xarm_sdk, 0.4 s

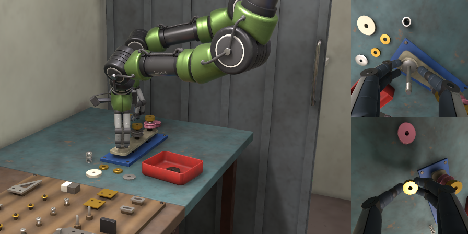R 649 -147 58, -16 5 -99, -95 28 17, 19, tips 0 -19 144, 12 17 144, -12 18 145. L 569 60 59, 0 0 -100, 52 -86 0, 33, tips 0 26 145, 12 -25 147, -12 -24 147. Base. Camera -99 1277 560, 37 -88 -30, -92 -39 2
right.set_servo_cartesian([648.6, -146.6, 58.1, 170.2, 0.0, -106.3])
right.set_gripper_position(128)
right.move_thumb(0.0, -18.9, 143.9)
right.move_index(11.5, 16.8, 144.3)
right.move_middle(-11.5, 17.6, 144.9)
left.set_servo_cartesian([569.0, 60.5, 58.8, -180.0, -0.1, 31.2])
left.set_gripper_position(226)
left.move_thumb(0.0, 25.9, 145.5)
left.move_index(11.5, -24.8, 146.9)
left.move_middle(-11.5, -24.5, 146.6)
base.move(0.0, 0.0, 0.0)

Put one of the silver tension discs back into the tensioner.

right.set_servo_cartesian([648.7, -146.5, 58.2, 170.1, 0.0, -106.3])
right.set_gripper_position(27)
right.move_thumb(0.0, 7.5, 131.6)
right.move_index(11.5, -5.2, 134.2)
right.move_middle(-11.5, -6.2, 133.1)
left.set_servo_cartesian([568.4, 61.1, 117.0, -180.0, -0.1, 31.2])
left.set_gripper_position(225)
left.move_thumb(0.0, 25.8, 145.4)
left.move_index(11.5, -24.7, 147.0)
left.move_middle(-11.5, -24.5, 146.5)
base.move(0.1, 0.0, 0.0)
